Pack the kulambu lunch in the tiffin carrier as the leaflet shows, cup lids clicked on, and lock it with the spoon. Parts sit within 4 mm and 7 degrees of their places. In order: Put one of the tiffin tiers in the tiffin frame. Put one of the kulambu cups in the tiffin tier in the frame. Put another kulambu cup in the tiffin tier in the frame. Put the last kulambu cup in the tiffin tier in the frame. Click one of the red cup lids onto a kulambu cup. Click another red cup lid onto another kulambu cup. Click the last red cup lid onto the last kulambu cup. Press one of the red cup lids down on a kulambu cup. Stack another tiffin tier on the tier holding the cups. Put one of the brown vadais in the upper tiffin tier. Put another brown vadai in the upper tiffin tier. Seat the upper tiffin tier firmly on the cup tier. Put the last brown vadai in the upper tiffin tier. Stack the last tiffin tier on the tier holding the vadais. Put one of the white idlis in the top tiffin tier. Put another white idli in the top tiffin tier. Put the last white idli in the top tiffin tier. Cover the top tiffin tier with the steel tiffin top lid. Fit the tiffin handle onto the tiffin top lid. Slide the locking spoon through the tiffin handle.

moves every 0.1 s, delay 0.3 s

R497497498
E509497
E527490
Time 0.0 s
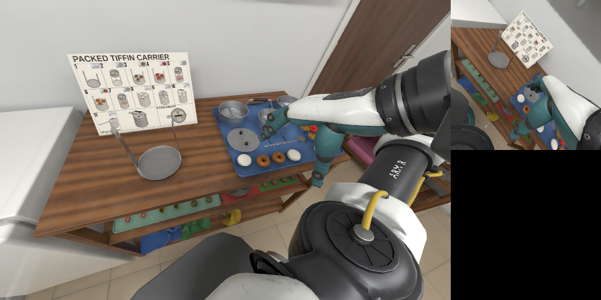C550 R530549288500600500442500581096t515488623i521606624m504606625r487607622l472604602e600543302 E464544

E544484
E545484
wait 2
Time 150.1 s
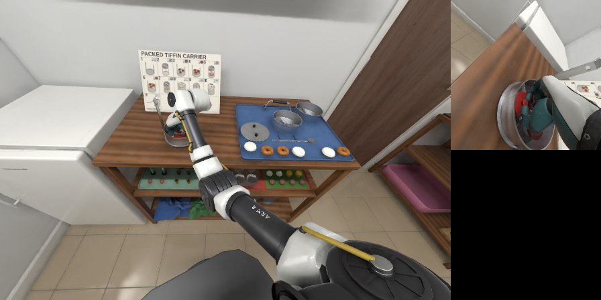C547 R454616378505598520401502512003t518533606i518559607m506544568r490541561l479540555e499596299 E475540

R500506499
R500508499
R500510499
R500511499
R500511498
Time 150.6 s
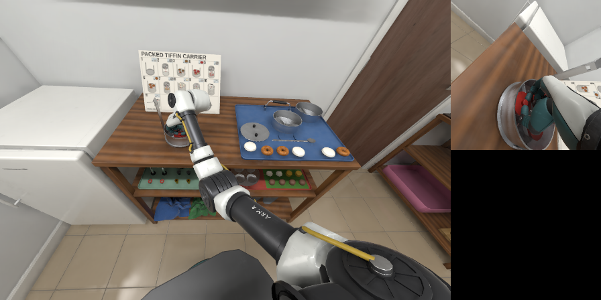C547 R454616378504598521401501512003t517533606i518558607m506544568r490541561l479540555e500597299 E475540

R500512498
hold
hold
R499502499500500499500
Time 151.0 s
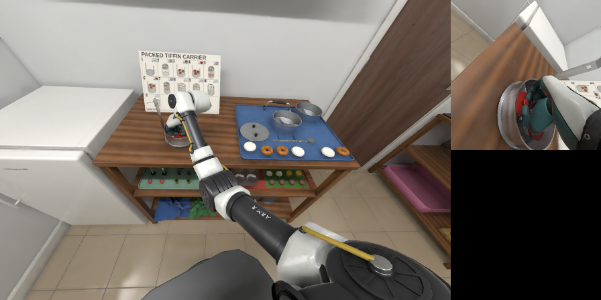C547 R454617379503598521401501512003t517533605i519559606m506544568r490541561l479540555e499597299 E475540

R500503498499500498500
R500501498
R500499498
R500498498
hold
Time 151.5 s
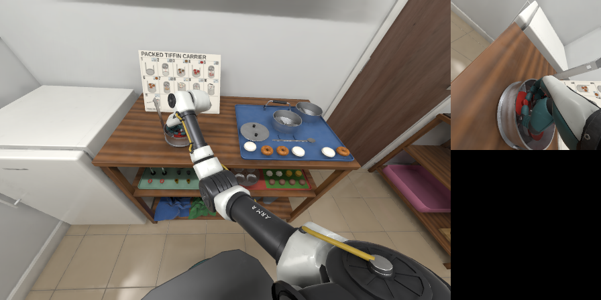C547 R454616378504598521401502512003t517533606i518558606m506544568r490541561l479540555e500597299 E475540

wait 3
Ri500499500
Rt500500499i500499500
Rt500497501i500502500
Rt500495501i500504500
hold
Ri499503500
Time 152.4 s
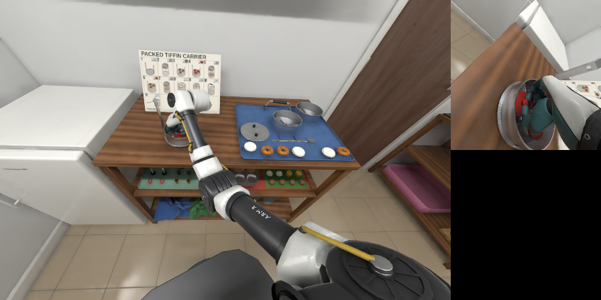C547 R454616378505598520401502512003t517533606i518559607m506544568r490541561l479540555e499596299 E475540

Rt500500499i499503500
hold
hold
hold
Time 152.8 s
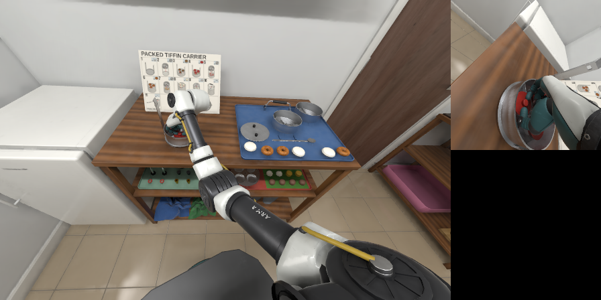C547 R454616378505598520401502512009t517528607i518562607m506544568r490541561l479540555e499596299 E475540

R499484499i500501501
R499469499
R500458499m500500502r500500502l500500501
R500460498m500500504r500499503l500499502
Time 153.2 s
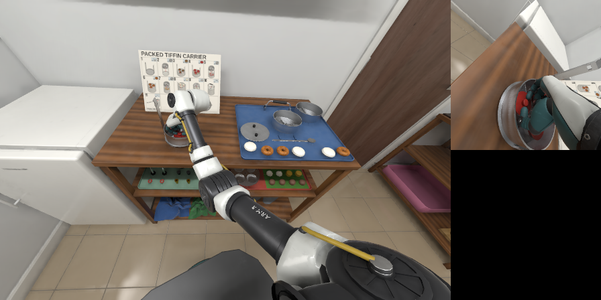C547 R454616378505598520401503512010t517529606i518564607m506544568r490541561l479540555e499596299 E475540

R500472498m500500505l500499503
Rr500500502
Ri500501500m500500502r500500502l500500502
Rr500500502
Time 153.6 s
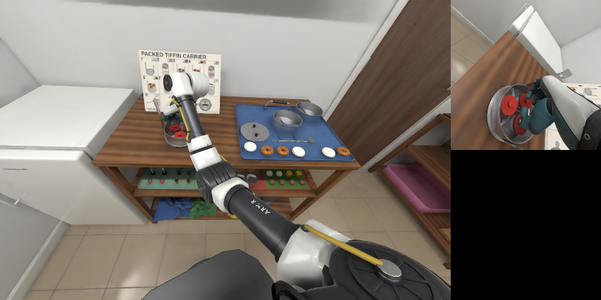C547 R454601378505598521401502512010t517529606i518564607m506544571r490540563l479540557e498590302 E475540

Rm500500501
Rt500497504i498504506
Rt500487514i497516515
Rt500474518i497531516
Rt499466513i499534509
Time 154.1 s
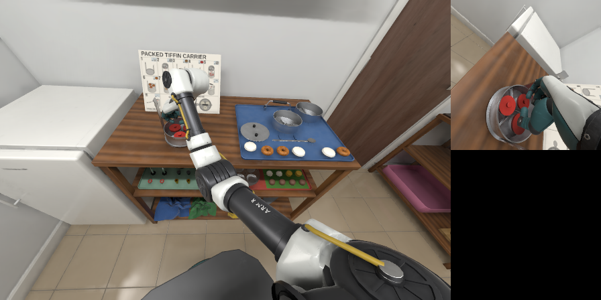C547 R454600378505598520401503512010t517529606i518565608m506543574r490540566l478539559e497589302 E475540

Rt500473504
Rt498485499i501509499
Rt498494498
hold
